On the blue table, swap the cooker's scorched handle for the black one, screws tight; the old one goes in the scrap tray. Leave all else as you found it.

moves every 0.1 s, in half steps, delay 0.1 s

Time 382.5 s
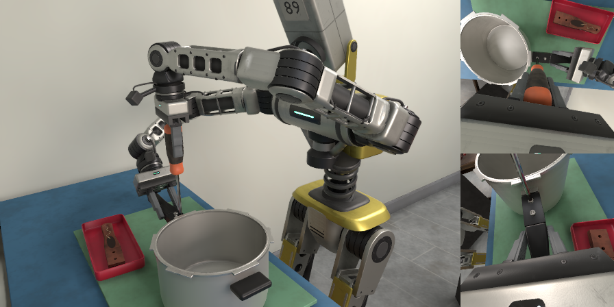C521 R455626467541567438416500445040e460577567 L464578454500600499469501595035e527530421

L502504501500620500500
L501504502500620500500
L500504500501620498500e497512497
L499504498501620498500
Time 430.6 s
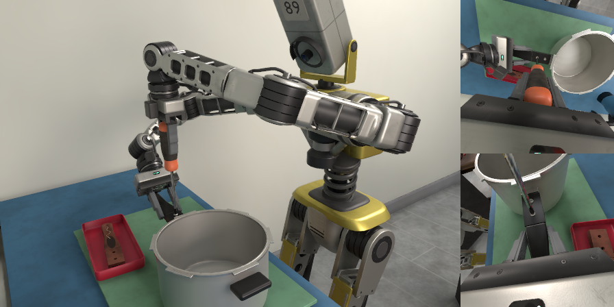C521 R455626467540567437416500446040e460576567 L460578460500600500551501414035e520542425

L500490500500452500500
L501494502500408500500e505484505
L501498502500386500500
L500498500500382500500
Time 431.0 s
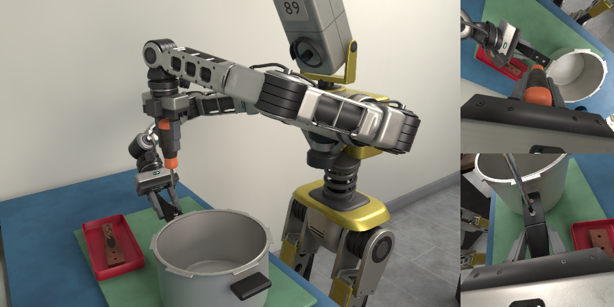C521 R455626467540567437416500446040e460577567 L460577461500600500583500445035e521540425

L500500500500382500500
L500500500500382500500
L501500502500382500500
L501498502500380500500
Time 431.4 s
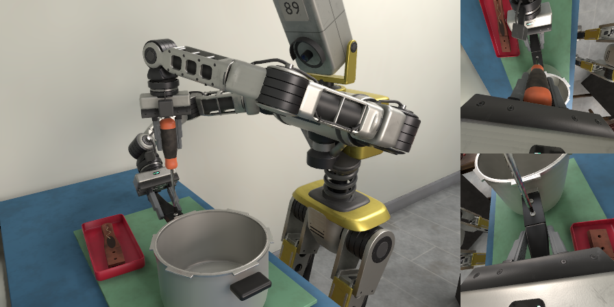C521 R455626467540567437416500446040e460577567 L460577461500600500596500529035e522538426

L500498500500380500500
L498500501500382500500
L498500501500382500500
L500500500500382500500
